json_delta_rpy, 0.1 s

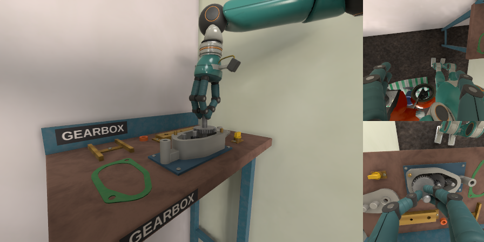R 458 -332 103, -1 7 -100, -15 99 7, 2, tips 0 -10 145, 12 7 146, -12 13 147. L 366 328 345, 0 0 -100, 0 -100 0, 126, tips 0 75 145, 12 -74 147, -12 -74 147. Base. Head -34 10. Camera 170 -53 148, 81 -56 -17, -57 -82 0

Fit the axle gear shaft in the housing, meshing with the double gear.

{"right": {"position": {"x": 0.1, "y": 0.0, "z": -1.1}, "rotation": {"roll": 0.6, "pitch": -0.4, "yaw": 0.0}, "grip": 0.00}}
